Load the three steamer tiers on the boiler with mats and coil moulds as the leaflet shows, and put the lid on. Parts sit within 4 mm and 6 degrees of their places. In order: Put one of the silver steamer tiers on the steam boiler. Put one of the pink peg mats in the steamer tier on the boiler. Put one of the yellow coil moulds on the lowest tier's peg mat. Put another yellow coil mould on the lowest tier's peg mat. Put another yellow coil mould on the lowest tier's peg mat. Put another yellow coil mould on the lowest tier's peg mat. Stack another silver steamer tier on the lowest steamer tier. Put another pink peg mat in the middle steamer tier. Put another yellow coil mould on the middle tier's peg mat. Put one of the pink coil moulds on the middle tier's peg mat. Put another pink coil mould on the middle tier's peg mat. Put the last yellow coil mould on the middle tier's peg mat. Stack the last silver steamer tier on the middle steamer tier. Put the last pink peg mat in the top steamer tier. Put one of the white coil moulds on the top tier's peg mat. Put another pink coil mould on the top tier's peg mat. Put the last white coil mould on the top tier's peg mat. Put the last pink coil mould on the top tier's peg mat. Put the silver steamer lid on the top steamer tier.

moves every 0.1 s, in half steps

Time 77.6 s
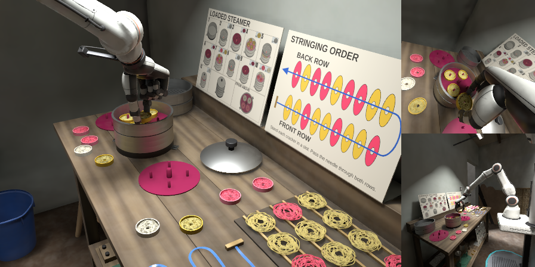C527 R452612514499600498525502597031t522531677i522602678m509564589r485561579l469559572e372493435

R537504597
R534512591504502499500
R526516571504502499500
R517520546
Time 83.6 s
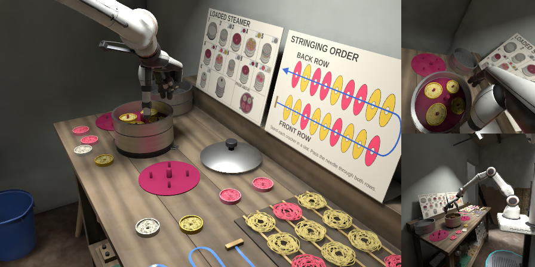C527 R460614533500600500528500596136t521485675i534648677m509648678r486557594l470556584e381501447

hold
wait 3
R496490511498504500500t500506501i500495501m500497500
R490482529496512499500t500512501i500489501m500492500
R483482552492518498500t500515501i500485501m500487501
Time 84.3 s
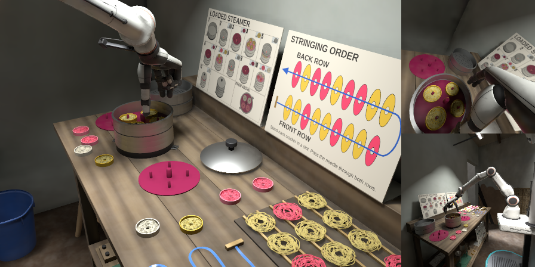C527 R459612536500600498532502595131t521491676i533642678m509645677r486557594l470556584e380501448

R480484567492524498500t500513500i500487500m500487500
R478488579492528498500t500512500i500488500m500488500
R477490581496528497500t500513500i500488500m500488500
R475492583501528494500t500514500i500488500m500488500
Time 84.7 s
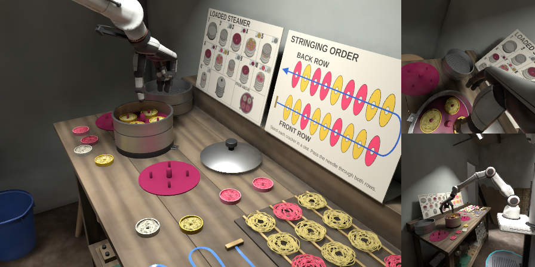C527 R454610552499600493550507586096t521509677i533624678m509628678r486557594l470556584e377503456

R475494583504530493500t500512500i500488500m500488500
R475496583506530491500t500510500i500488500m500488500
R475498581511528488500t500509500i500488500m500488500
R474500576513526486500t500509500i500488500m500488500
